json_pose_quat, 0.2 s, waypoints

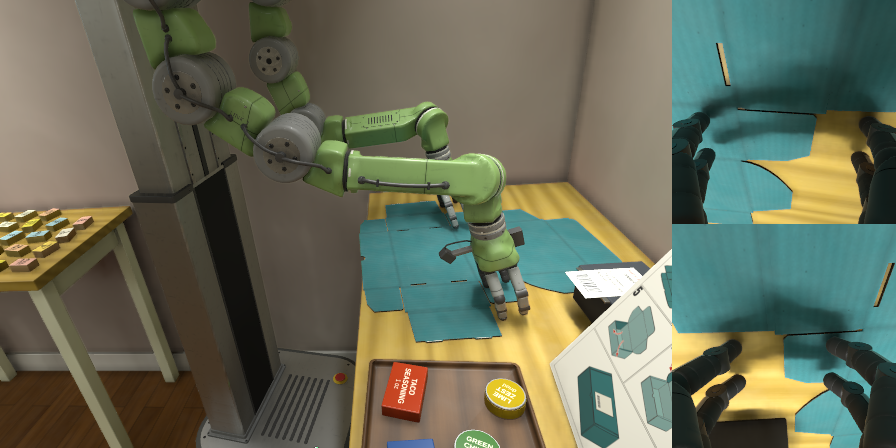R 583 -108 22, 24 12 -96, -26 97 6, 74, tips 18 -45 146, 18 45 146, -18 46 146, -18 -45 147. L 486 251 22, 27 1 -96, -26 96 -6, 126, tips 18 74 146, 18 -74 147, -18 -74 147, -18 74 147. Base. Camera 504 -799 521, -29 85 -44, 96 27 -10
{"right": {"position": [0.583, -0.108, 0.022], "rotation": [0.127, -0.125, 0.983, 0.044], "gripper": 0.074, "thumb": [0.018, -0.045, 0.146], "index": [0.018, 0.045, 0.146], "middle": [-0.018, 0.046, 0.146], "ring": [-0.018, -0.045, 0.147]}, "left": {"position": [0.486, 0.251, 0.022], "rotation": [0.136, -0.134, 0.981, -0.013], "gripper": 0.126, "thumb": [0.018, 0.074, 0.146], "index": [0.018, -0.074, 0.147], "middle": [-0.018, -0.074, 0.147], "ring": [-0.018, 0.074, 0.147]}, "base": [0.000, 0.000, 0.000]}

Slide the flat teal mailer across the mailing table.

{"right": {"position": [0.582, -0.108, 0.018], "rotation": [0.126, -0.124, 0.983, 0.049], "gripper": 0.075, "thumb": [0.018, -0.046, 0.147], "index": [0.018, 0.045, 0.147], "middle": [-0.018, 0.045, 0.147]}, "left": {"position": [0.486, 0.251, 0.020], "rotation": [0.136, -0.134, 0.982, -0.016], "thumb": [0.018, 0.074, 0.147]}}
